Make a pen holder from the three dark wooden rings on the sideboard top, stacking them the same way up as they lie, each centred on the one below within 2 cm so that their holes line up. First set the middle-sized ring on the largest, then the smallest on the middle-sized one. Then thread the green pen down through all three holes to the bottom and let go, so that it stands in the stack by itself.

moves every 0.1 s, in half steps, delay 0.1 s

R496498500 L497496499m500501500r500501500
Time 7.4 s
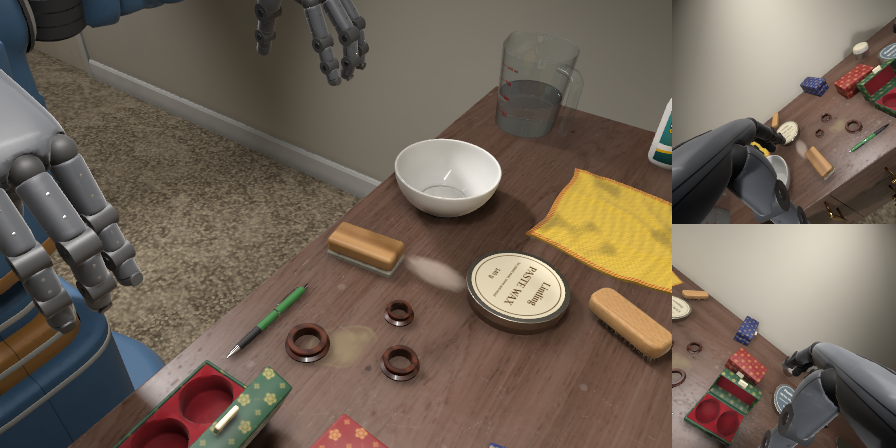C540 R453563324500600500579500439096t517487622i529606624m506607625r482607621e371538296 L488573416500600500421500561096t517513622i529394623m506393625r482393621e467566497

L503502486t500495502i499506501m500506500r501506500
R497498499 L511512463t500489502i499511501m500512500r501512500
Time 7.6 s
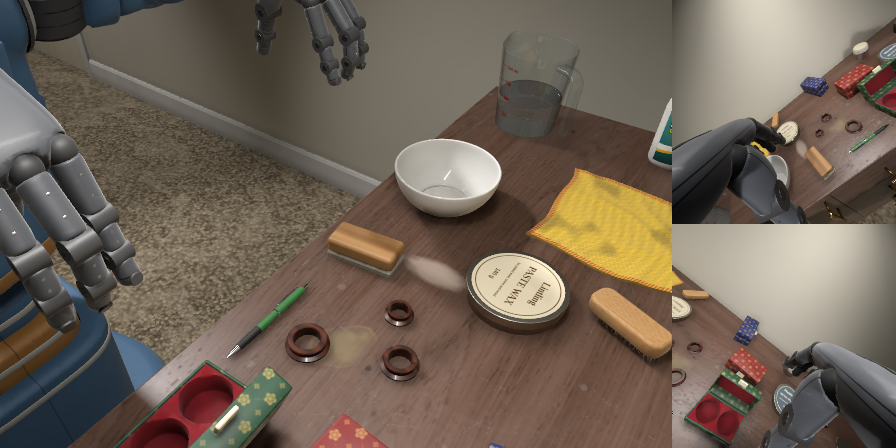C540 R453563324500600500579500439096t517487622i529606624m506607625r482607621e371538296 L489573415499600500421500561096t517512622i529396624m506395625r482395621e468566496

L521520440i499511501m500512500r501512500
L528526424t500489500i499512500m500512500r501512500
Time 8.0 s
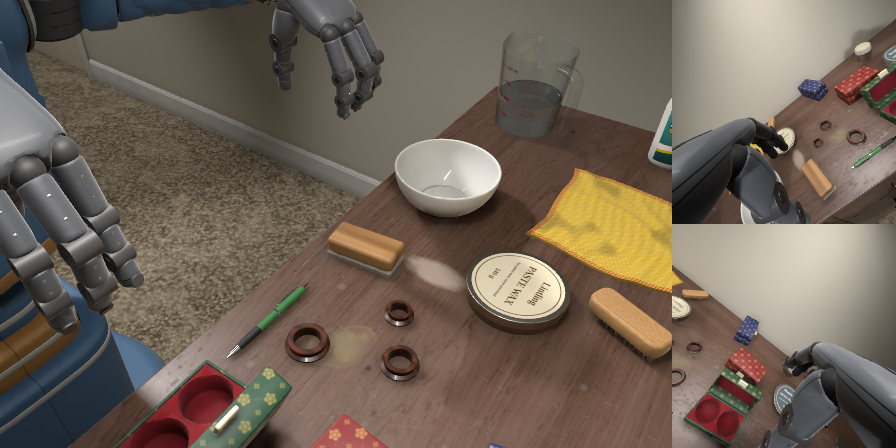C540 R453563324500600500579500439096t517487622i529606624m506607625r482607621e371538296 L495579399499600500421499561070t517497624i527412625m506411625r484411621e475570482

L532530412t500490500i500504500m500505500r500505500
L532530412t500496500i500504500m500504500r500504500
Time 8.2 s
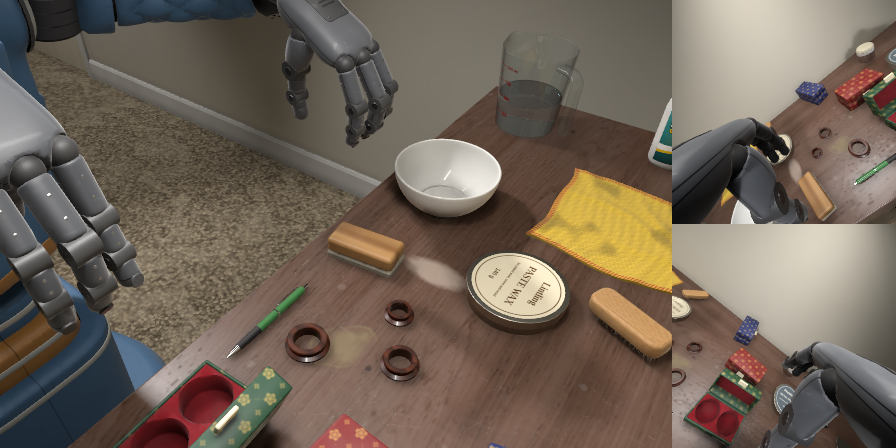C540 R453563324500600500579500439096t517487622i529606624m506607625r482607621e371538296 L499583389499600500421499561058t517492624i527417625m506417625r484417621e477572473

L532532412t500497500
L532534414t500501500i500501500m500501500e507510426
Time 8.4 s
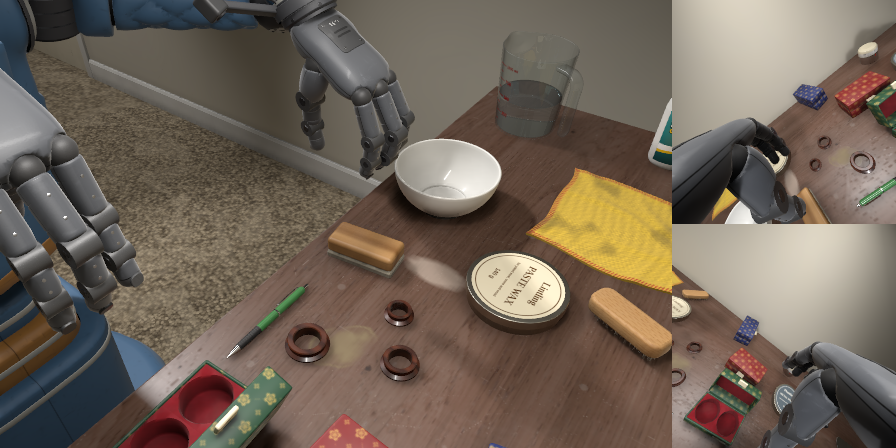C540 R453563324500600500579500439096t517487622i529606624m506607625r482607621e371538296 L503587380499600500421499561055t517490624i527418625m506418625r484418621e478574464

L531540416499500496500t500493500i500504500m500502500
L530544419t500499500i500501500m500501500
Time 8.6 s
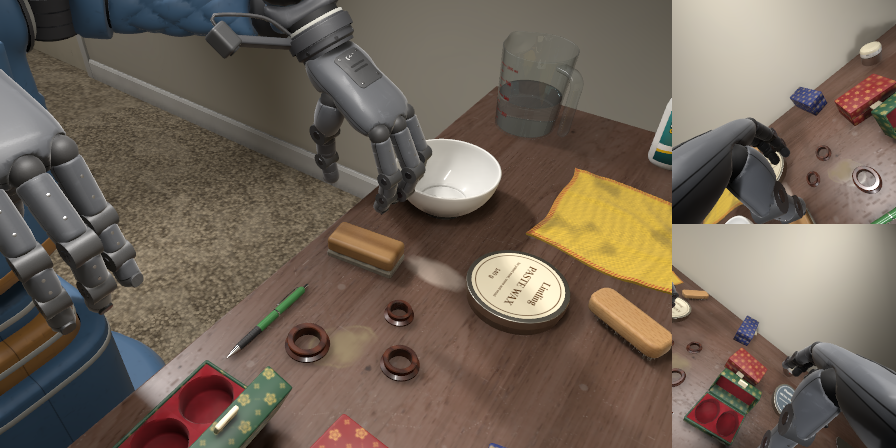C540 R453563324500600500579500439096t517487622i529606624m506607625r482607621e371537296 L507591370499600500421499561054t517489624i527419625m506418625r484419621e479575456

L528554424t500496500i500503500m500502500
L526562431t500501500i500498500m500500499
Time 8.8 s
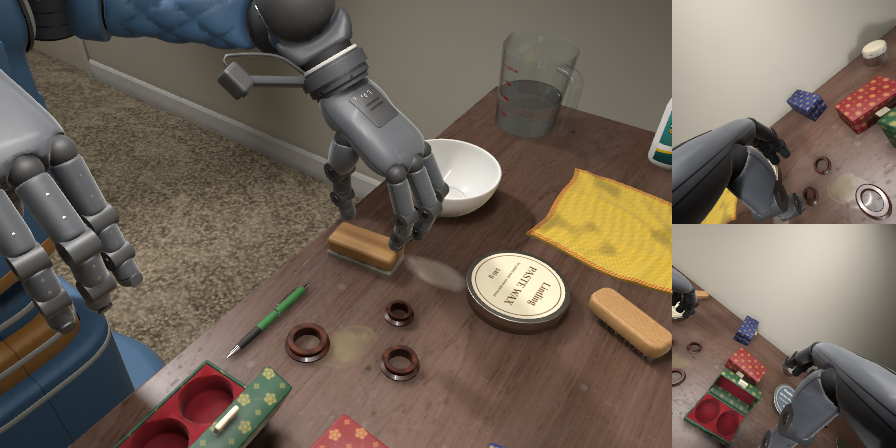C540 R453563324500600500579500439096t517487622i529606624m506607625r482607621e371538296 L510598362499600500421499561050t517487624i527421625m506419625r484419621e478577449

L520570447m500499500
R496496501 L513578467i500498500m500499500
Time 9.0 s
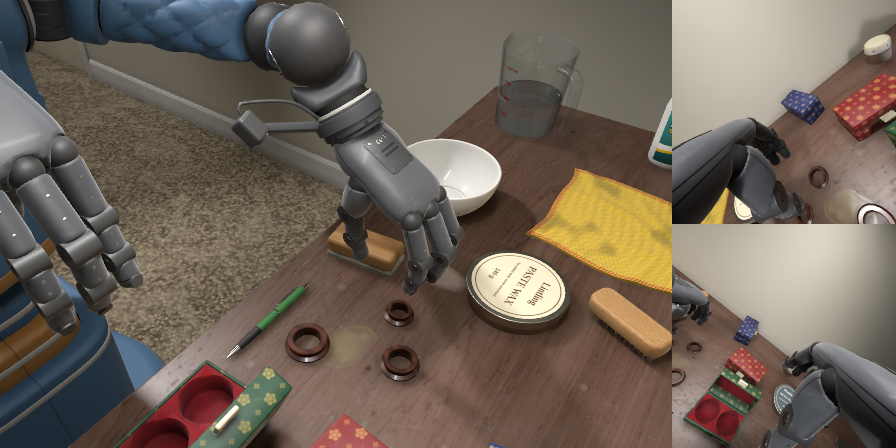C540 R453563324500600500579500439096t517487622i529606624m506607625r482607621e371538296 L513605355499600500421499561051t517487624i527420625m506419624r484419621e477580444

L505574485
L501558497
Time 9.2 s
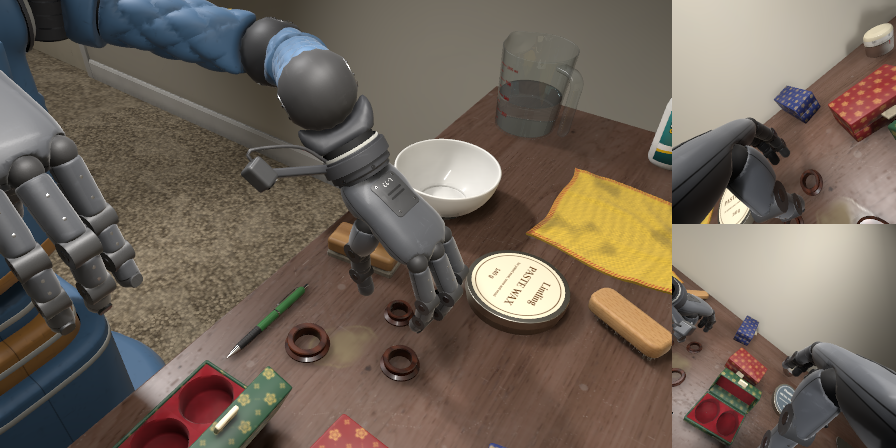C540 R453563324500600500579500439096t517487622i529606624m506607625r482607621e371537296 L513614353500600500421500561052t517487624i527419625m506419624r484419621e476584443

L498534501
L498512501
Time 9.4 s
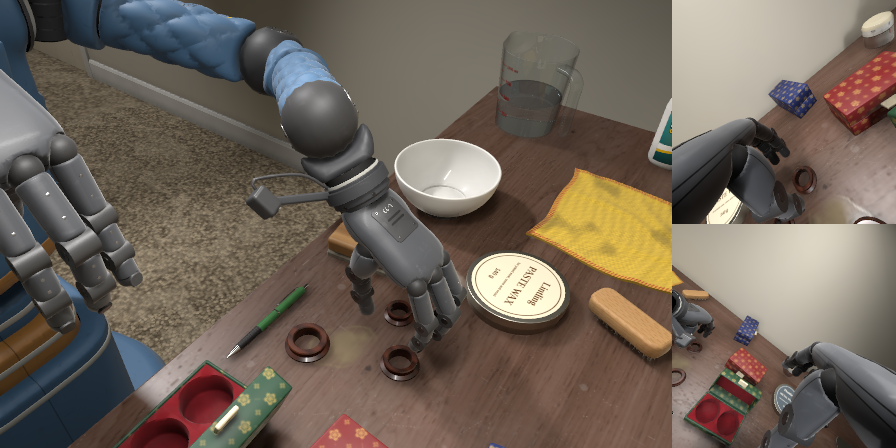C540 R453563324500600500579500439096t517487622i529606624m506607625r482607621e371537296 L514619353500600500421500561052t517487624i527419625m506419624r484419621e476587443

hold
hold
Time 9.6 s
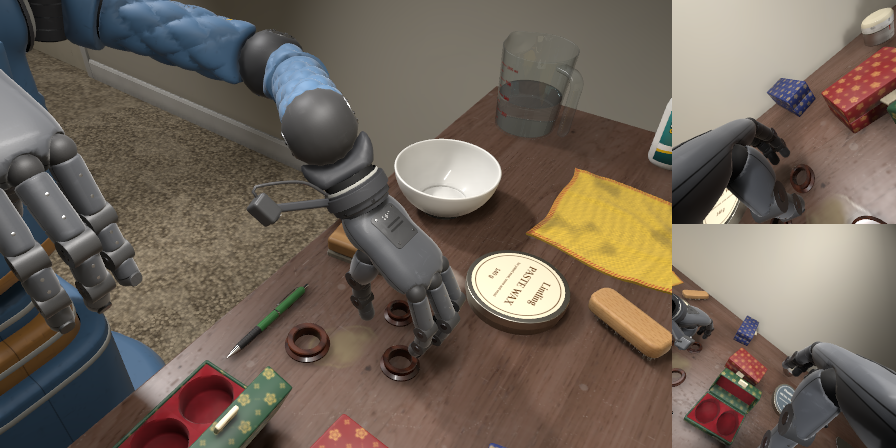C540 R453563324500600500579500439096t517487622i529606624m506607625r482607621e371537296 L514619353500600500421500561052t517487624i527419625m506419624r484419621e476587443

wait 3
L496492501
hold
hold
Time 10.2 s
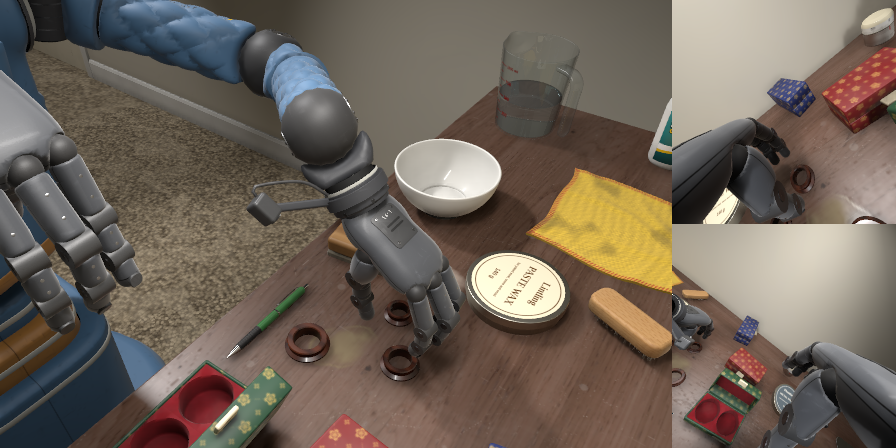C540 R453563324500600500579500439096t517487622i529606624m506607625r482607621e371537296 L513619353500600500421500561052t517487624i527419625m506419624r484419621e476587444

hold
L502512499e500500496
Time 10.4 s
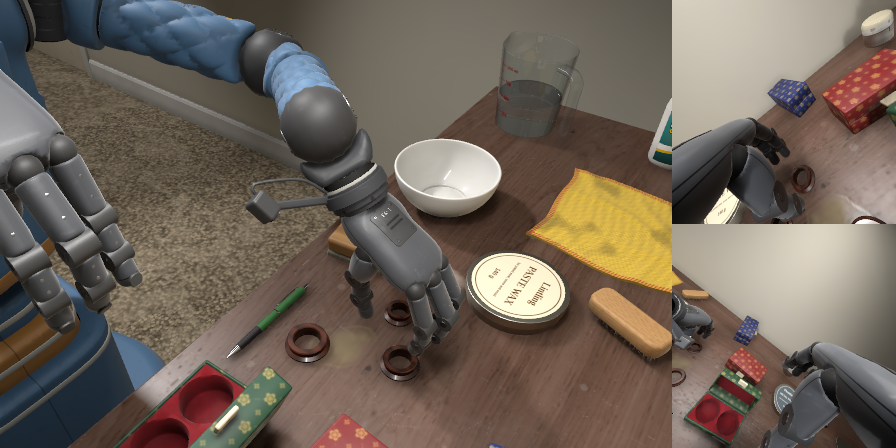C540 R453563324500600500579500439096t517487622i529606624m506607625r482607621e371537296 L513619353500600500421500561052t517487624i527419625m506419624r484419621e476587444

L503526497
L505536496
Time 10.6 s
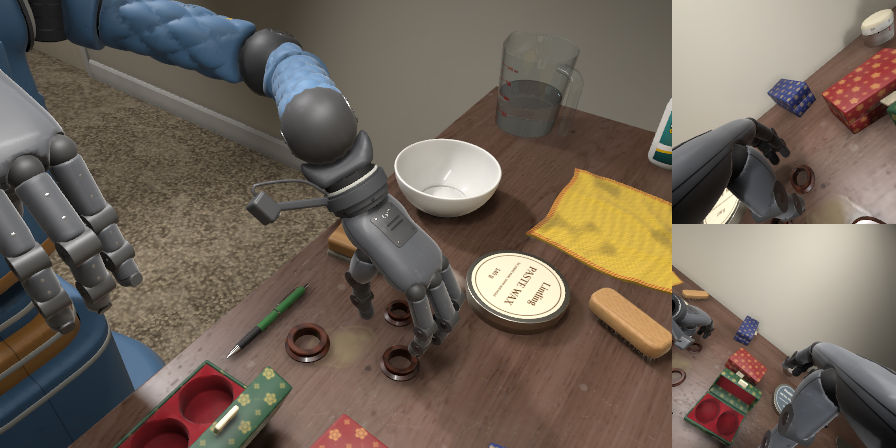C540 R453563324500600500579500439096t517487622i529606624m506607625r482607621e371538296 L514620353500600500421500561052t517487624i527419625m506419624r484419621e476587444

L504538494
L503532497502500499500
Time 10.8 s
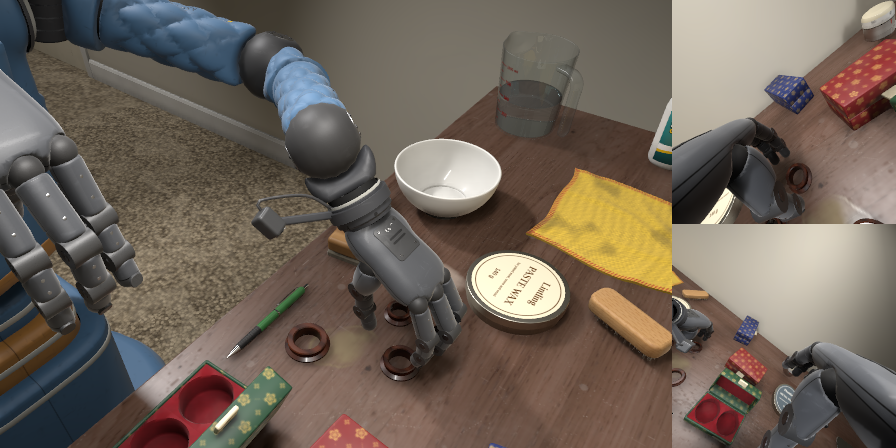C540 R453563324500600500579500439096t517487622i529606624m506607625r482607621e371538296 L515625352500600500420500561052t517487624i527419625m506419624r484419621e475589443

L497522499
L496510500
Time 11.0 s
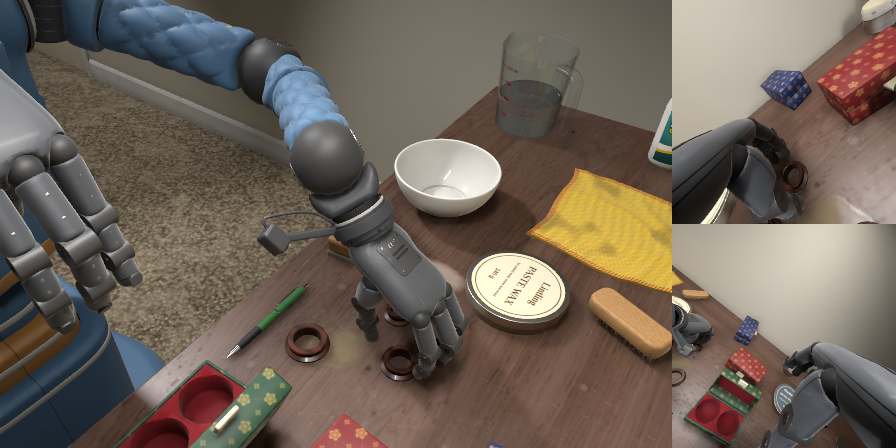C540 R453563324500600500579500439096t517487622i529606624m506607625r482607621e371538296 L515629352500600501421500561052t517487624i527419625m506419624r484419621e475590442

hold
L498498501
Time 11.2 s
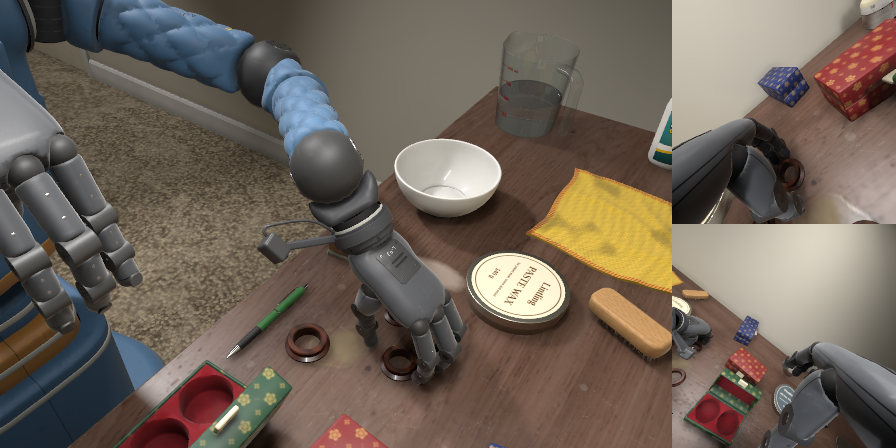C540 R453563324500600500579500439096t517487622i529606624m506607625r482607621e371538296 L515630352500600501421500561052t517487624i527419625m506419624r484419621e475591442

hold
hold
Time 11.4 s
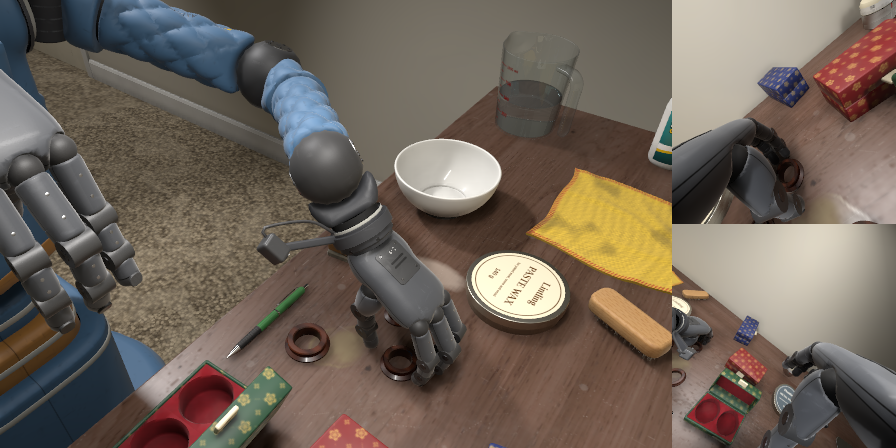C540 R453563324500600500579500439096t517487622i529606624m506607625r482607621e371538296 L515630352500600501421500561052t517487624i527419625m506419624r484419621e475591442

hold
Lt500494500i499505500m500505500r501506500
Lt500489500i499511500m500511500r501511500
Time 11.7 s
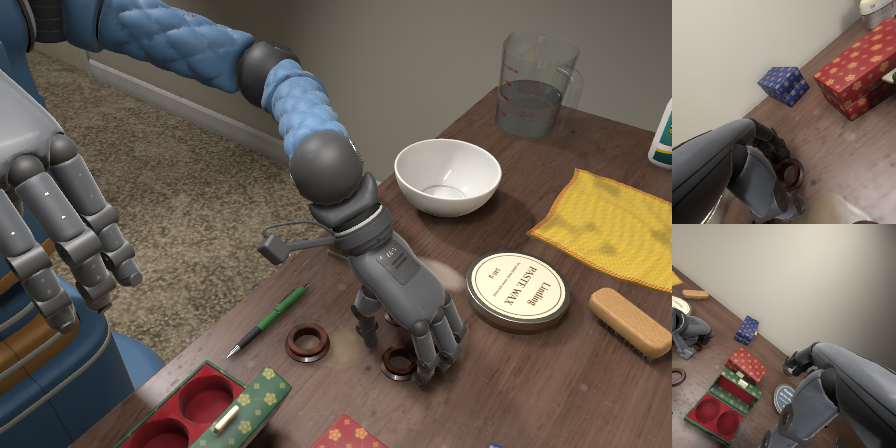C540 R453563324500600500579500439096t517487622i529606624m506607625r482607621e371538296 L515630352500600501421500561050t517486624i527420625m506420624r484420621e475591442

Lt500488500i499512500m500512500r501512500
L498496501t500498500i500502500m500501500r500505500
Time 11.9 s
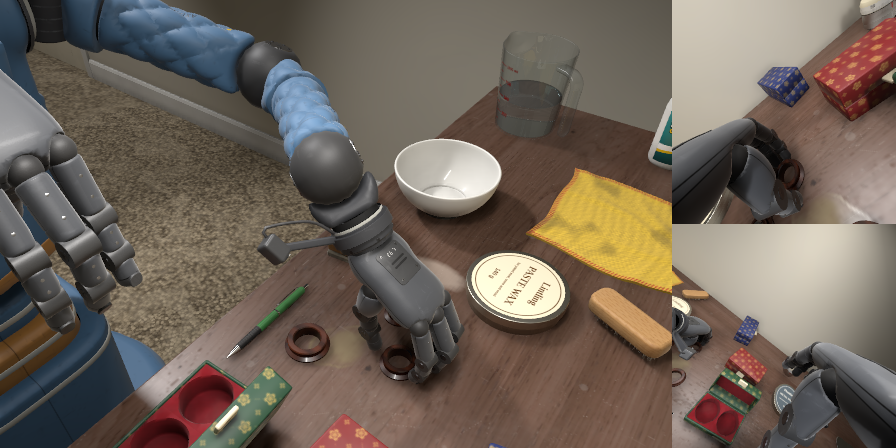C540 R453563324500600500579500439096t517487622i529606624m506607625r482607621e371538296 L515630352500600501421500561034t517479624i526428625m506428625r485428621e475591442

Lt500495498i500502499m500500499r500504500
Lt501490497i500504498m500501499
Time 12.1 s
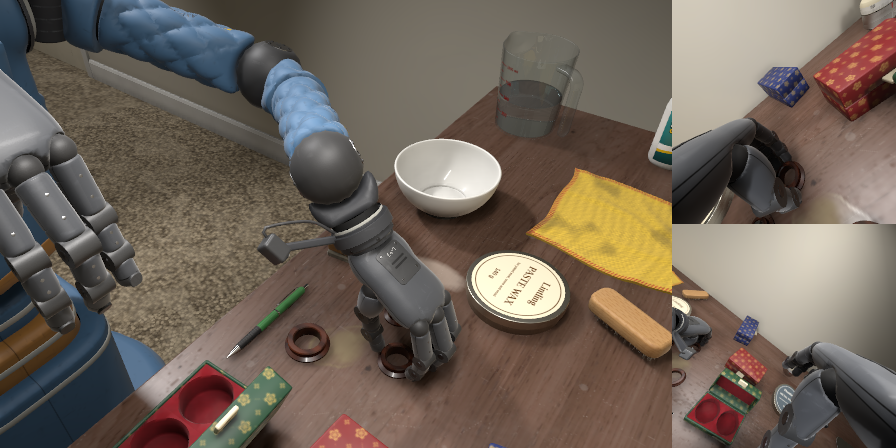C540 R453563324500600500579500439096t517487622i529606624m506607625r482607621e371538296 L515630352500600501421500561035t517479624i526427625m506427624r485430621e475591442

Li500506499
Lm500503500
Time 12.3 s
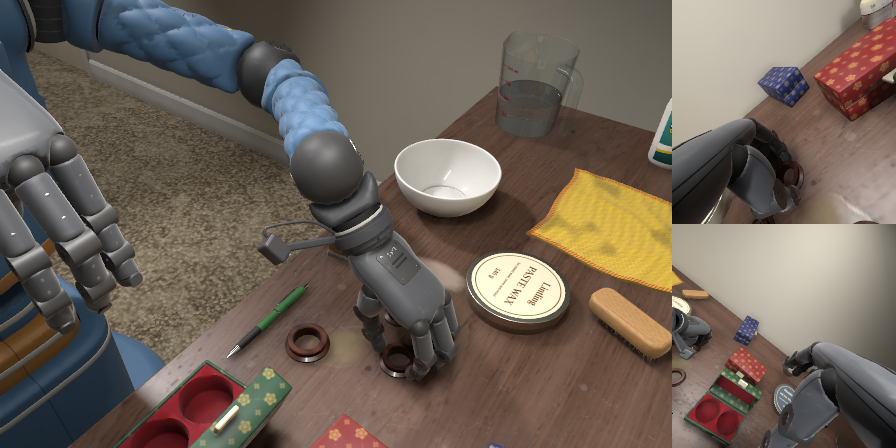C540 R453563324500600500579500439096t517487622i529606624m506607625r482607621e371538296 L515630352500600501421500561032t517476623i526428624m506427624r486432621e475591442

Li500506499
Lm500504499r500501500
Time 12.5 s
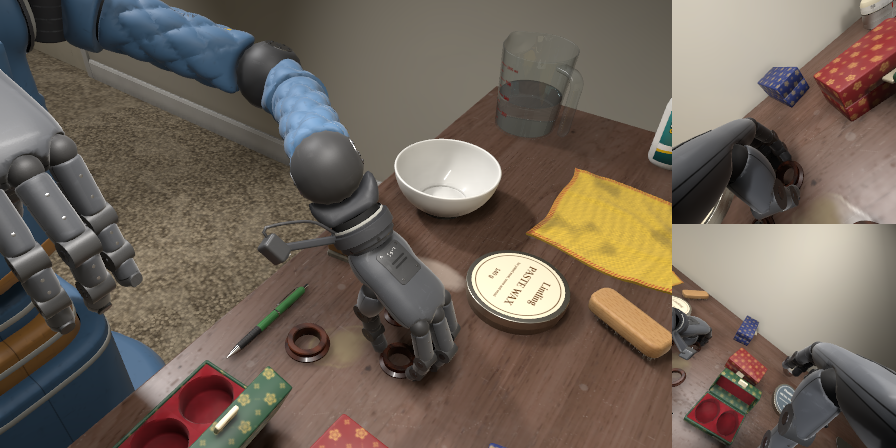C540 R453563324500600500579500439096t517487622i529606624m506607625r482607621e371538296 L515630352500600501421500561032t517476623i526428625m506427625r486432621e475591442

L496484501t500492499i499507499
L493464503
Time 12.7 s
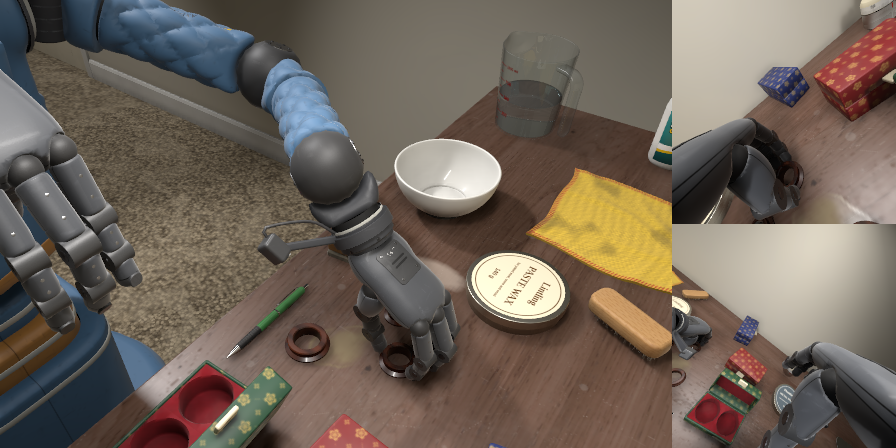C540 R453563324500600500579500439096t517487622i529606624m506607625r482607621e371538296 L515629352500600501421500561032t517477623i526429624m506428624r486433621e475590442

L471456507
L438466516
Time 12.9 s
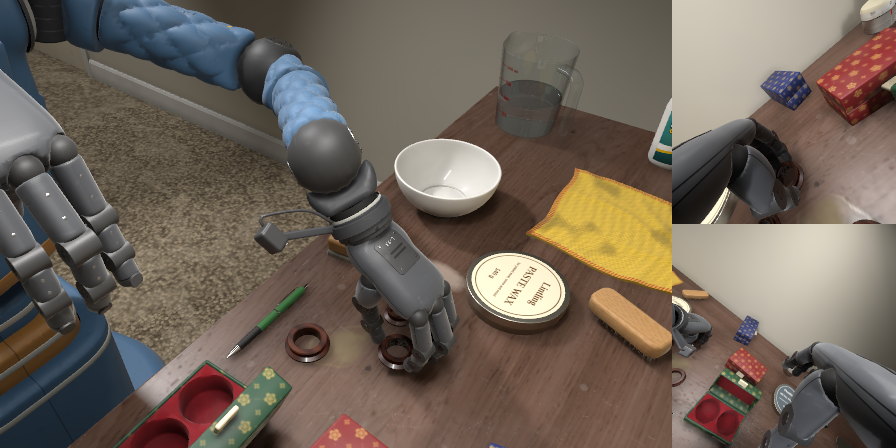C540 R453563324500600500579500439096t517487622i529606624m506607625r482607621e371538296 L513624353500600500420500561032t516477623i526429625m506428624r486433621e475589443

L413482524e501504530
L405492527e501508530
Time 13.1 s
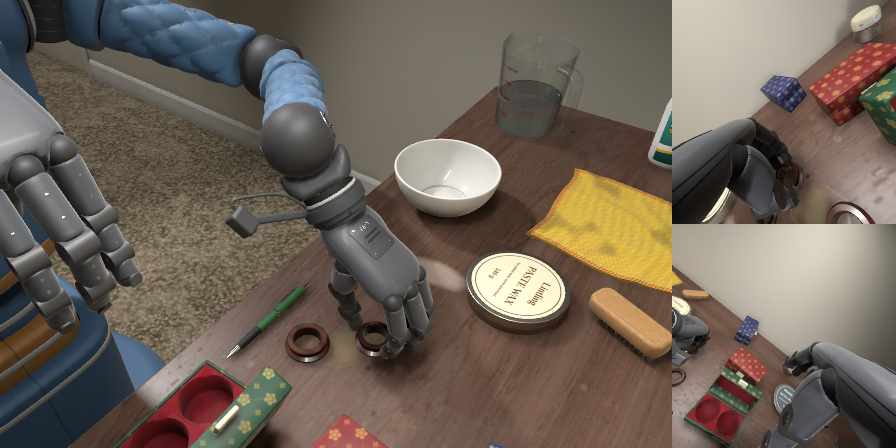C540 R453563324500600500579500439096t517487622i529606624m506607625r482607621e371538296 L506623354500600500420500561032t516477623i526429625m506428624r486433621e475589445

L415500523e498512522
L434510518t502491499r500501500
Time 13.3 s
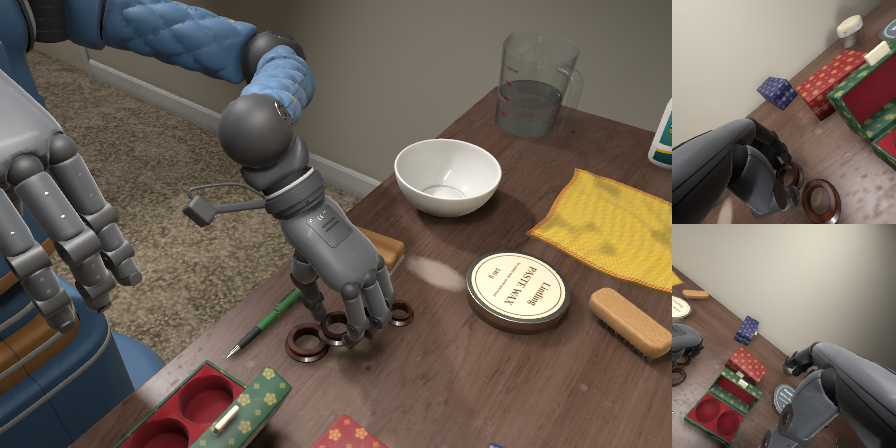C540 R453563324500600500579500439096t517487622i529606624m506607625r482607621e371538296 L494622358501600500421501561032t516477623i526429625m506428624r486433621e475591450

L460510512
hold
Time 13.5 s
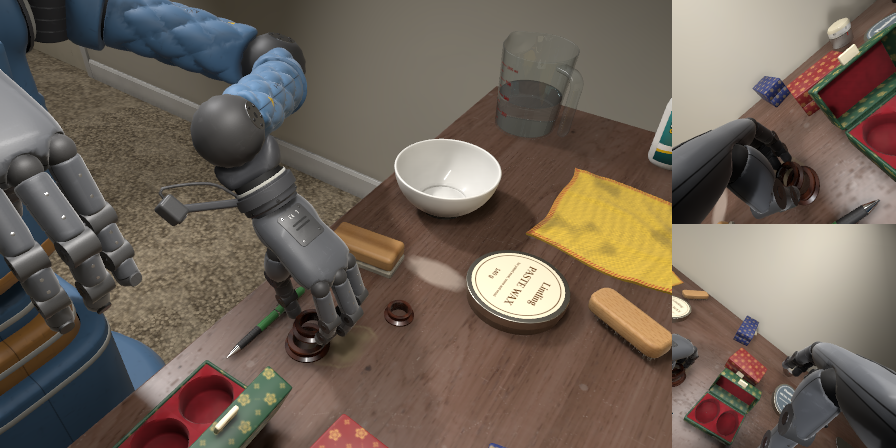C540 R453563324500600500579500439096t517487622i529606624m506607625r482607621e371538296 L489624359501600500420500561032t517477624i526429625m506428624r486434621e475592451

hold
L497496499
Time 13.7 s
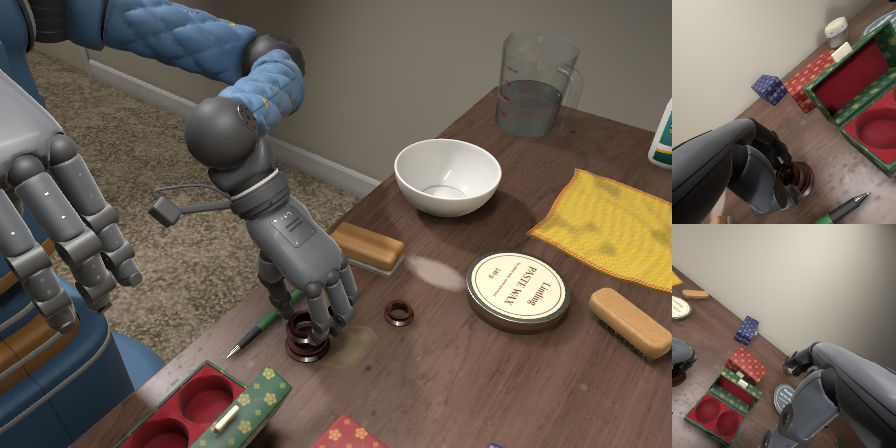C540 R453563324500600500579500439096t517487622i529606624m506607625r482607621e371538296 L489624359500600501420500561032t517477624i526429625m506428624r486434621e475592451

hold
L499500498
L500506496
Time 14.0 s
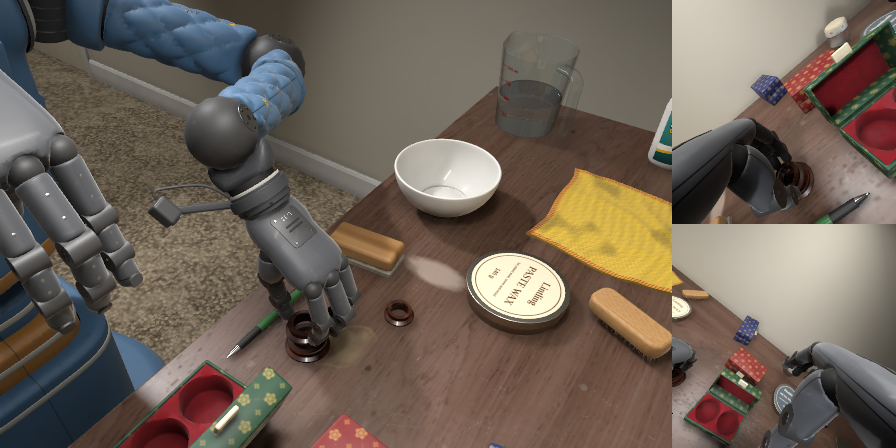C540 R453563324500600500579500439096t517487622i529606624m506607625r482607621e371538296 L489624359500600501420500561032t517477624i526429625m506428624r486434621e475592451

L500510494
L499508496
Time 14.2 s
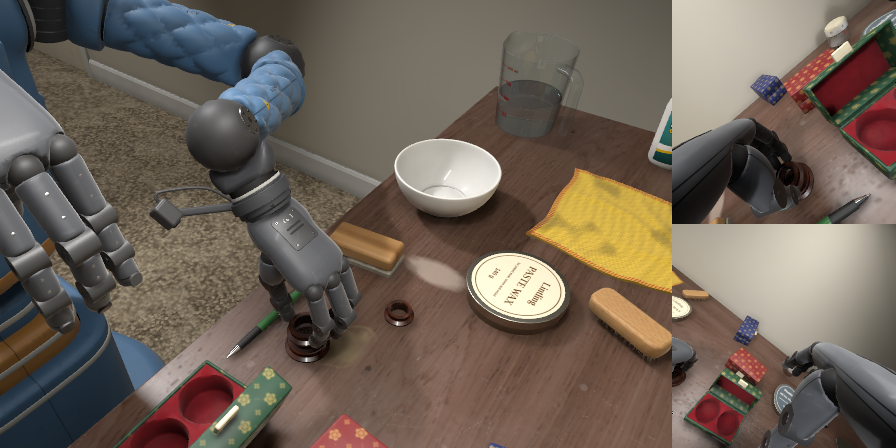C540 R453563324500600500579500439096t517487622i529606624m506607625r482607621e371538296 L489625358500600501421500561032t517477624i526429625m506428624r486434621e475593450

hold
hold
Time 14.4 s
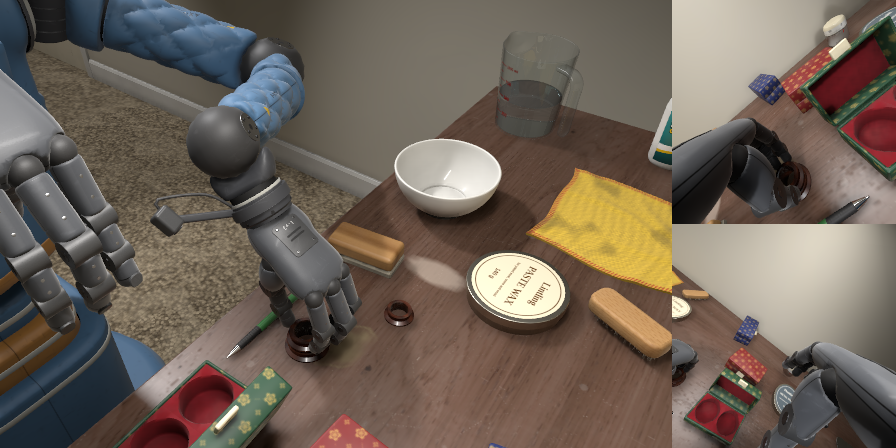C540 R453563324500600500579500439096t517487622i529606624m506607625r482607621e371538296 L489626358500600501421500561032t517477624i526429625m506428624r486434621e475593450

hold
Lt501495499i500503499m500502499
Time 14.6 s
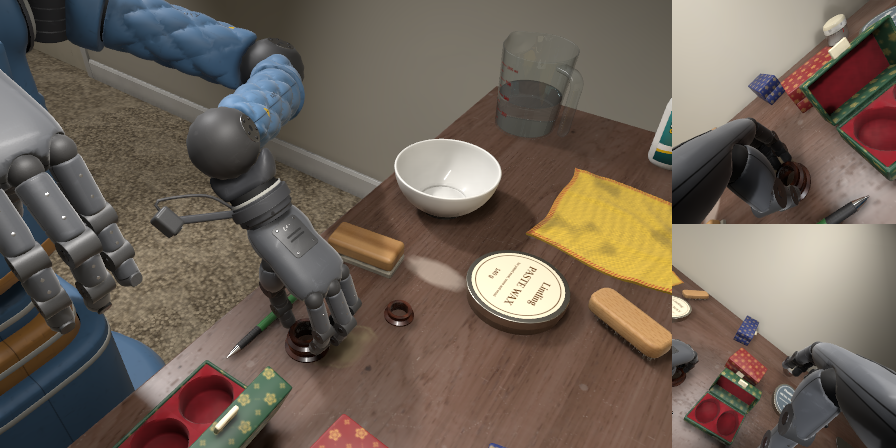C540 R453563324500600500579500439096t517487622i529606624m506607625r482607621e371538296 L489626358500600501421500561032t517477624i526429625m506428624r486434621e475593450

L498498501t499500500i500501500m500501500
Lt500501500i500499500m500499500r500499500
Lt500502500i500498500m500498500r500498500
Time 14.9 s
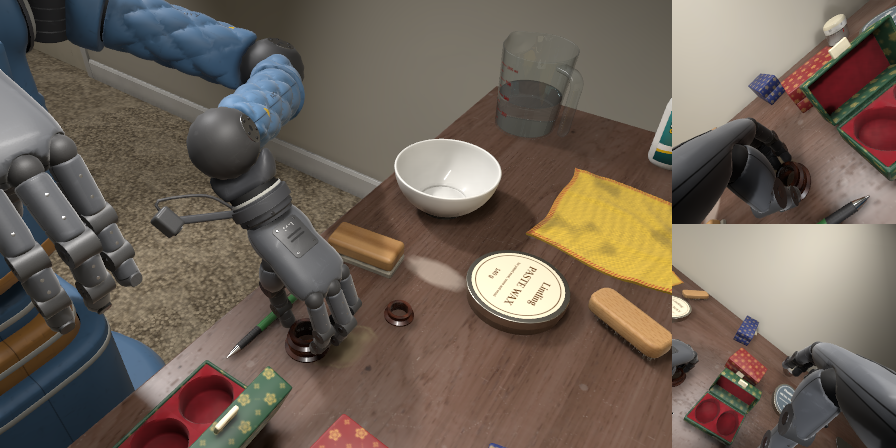C540 R453563324500600500579500439096t517487622i529606624m506607625r482607621e371538296 L489626358500600501421500561034t516478624i526428625m506427624r486434621e475593450

Lt500502500i500497500m500497500r500497500
Lt500503500i500497500m500497500r500496500
